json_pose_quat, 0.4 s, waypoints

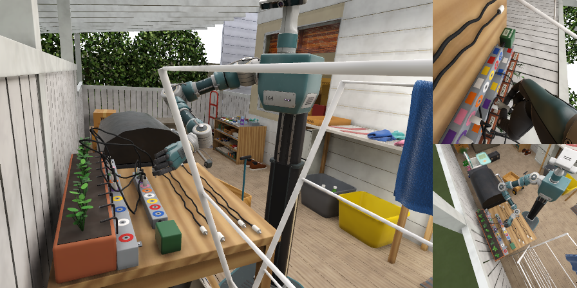R 538 -197 101, 59 -65 -48, 74 67 -1, 2, tips 18 34 107, 18 57 109, 6 45 63, -10 43 56, -22 42 50. Base. Camera 1053 484 421, -76 -61 -25, -64 77 6
{"arm": {"position": [0.538, -0.197, 0.101], "rotation": [0.463, 0.344, 0.789, -0.210], "gripper": 0.002, "thumb": [0.018, 0.034, 0.107], "index": [0.018, 0.057, 0.109], "middle": [0.006, 0.045, 0.063], "ring": [-0.010, 0.043, 0.056], "little": [-0.022, 0.042, 0.050]}, "base": [0.000, 0.000, 0.000]}

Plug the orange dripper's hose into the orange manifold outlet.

{"arm": {"position": [0.547, -0.202, 0.065], "rotation": [0.487, 0.319, 0.774, -0.248], "gripper": 0.001, "thumb": [0.018, 0.041, 0.104], "index": [0.019, 0.050, 0.105], "middle": [0.006, 0.044, 0.063], "little": [-0.021, 0.042, 0.050]}, "base": [0.000, 0.000, -0.001]}
